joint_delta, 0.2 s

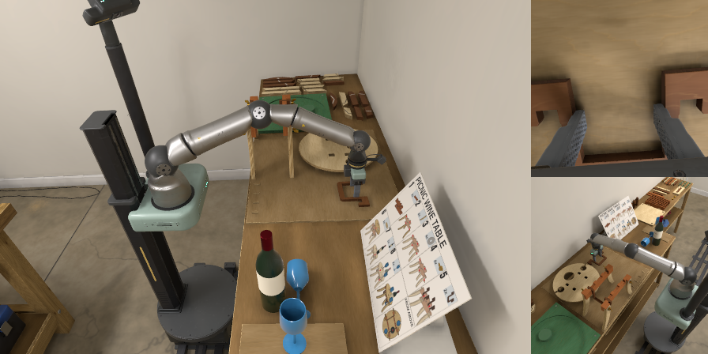R joints -21 69 -39 52 39 69 168, 736 69 23, 1 0 -100, 2 -100 0, 64. Torso joints 540. Base. Camera 501 -976 929, -8 78 -62, 100 4 -8

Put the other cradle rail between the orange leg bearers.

R479452510585506420422509 B500500500
